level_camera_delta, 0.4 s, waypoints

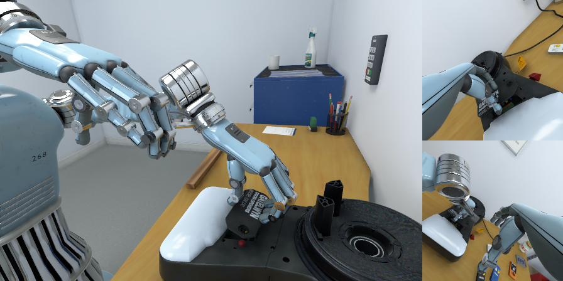R -126 107 289, 0 100 0, 95 0 -32, 108, tips 16 23 126, 25 155 127, 7 155 127, -11 156 122, -28 156 103. L 52 272 347, -15 98 9, -86 -17 47, 48, tips 16 -57 128, 25 -120 127, 6 -121 128, -11 -115 123, -28 -118 106. Camera 410, -2 38 93, 100 6 0

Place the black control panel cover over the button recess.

R500500500500500500500 L499518501503503498485t501493500i499505500m500505499r500500500l500499500
